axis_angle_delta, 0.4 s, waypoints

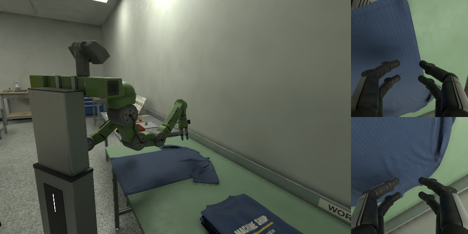R 617 -317 991, 23 -7 -97, 90 40 18, 39, tips 18 -28 147, 18 27 146, -18 28 147, -18 -28 147. L 414 15 938, 24 -4 -97, 82 55 18, 40, tips 19 28 146, 18 -28 146, -18 -28 146, -18 28 146. Base. Camera -608 -815 1435, 88 42 -22, 43 -90 3

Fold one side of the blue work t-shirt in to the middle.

right position: 0.0 0.0 0.0; rotation: 0.26 -0.96 0.12 0.1; gripper: 4.0; thumb: 0.0 0.0 0.0; index: 0.0 0.0 0.0; middle: 0.0 0.0 0.0; ring: 0.0 0.0 0.0
left position: 0.0 0.0 0.0; gripper: 4.0; thumb: 0.0 0.0 0.0; index: 0.0 0.0 0.0; middle: 0.0 0.0 0.0; ring: 0.0 0.0 0.0
base: -2.3 -2.0 12.2
